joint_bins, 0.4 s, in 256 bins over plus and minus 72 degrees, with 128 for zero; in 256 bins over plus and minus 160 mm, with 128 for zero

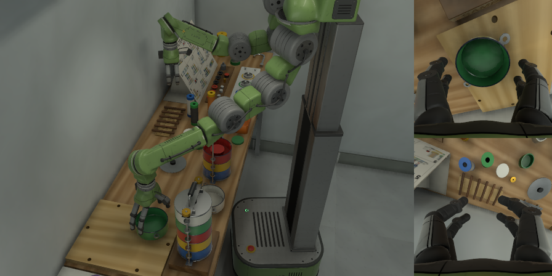R joints 0 -10 72 54 112 157 15, 510 -196 251, 0 0 -100, -12 99 0, 53, tips 18 -34 147, 18 35 147, -18 35 146, -18 -34 147. L joints 28 27 36 20 150 99 -3, 561 451 89, 0 0 -100, 58 82 0, 126, tips 19 72 147, 18 -72 147, -18 -72 147, -18 72 147. Torso joints 836. Base. Camera 366 1416 1224, 0 -77 -63, -100 1 -1

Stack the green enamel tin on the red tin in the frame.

128 128 128 128 128 128 128 107 128 128 128 128 128 128 128 128 128 128 128 128 128 134 115 127 132 118 132 231 128 126 128 128 131 128 128 132 128 128 124 128 128 128 128 128
